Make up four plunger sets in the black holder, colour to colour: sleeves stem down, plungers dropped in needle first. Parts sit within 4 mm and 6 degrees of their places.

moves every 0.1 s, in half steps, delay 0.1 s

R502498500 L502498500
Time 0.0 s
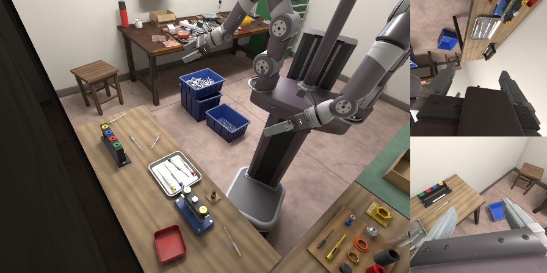C544 R483618516417556507497483598094e562529487 L570627393430568521440460431094e638530408

B502500497
L502500500 B507501488
B514502475
B521502462
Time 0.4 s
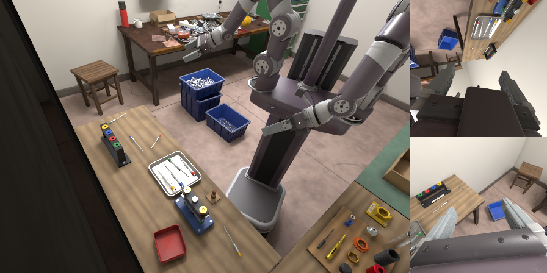C544 R484618518417556509499483599094e562529487 L568627393430568523439460432094e637530407

B527502451
B532503442
B537503435
B541503428
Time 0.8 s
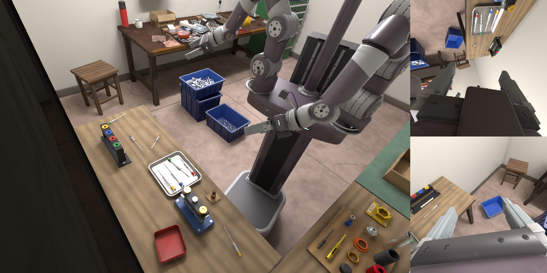C544 R488618528420556521514483598094e561529486 L552627391435568533429460442094e624531395

B542503425
B543503423
B543503424
B542503426
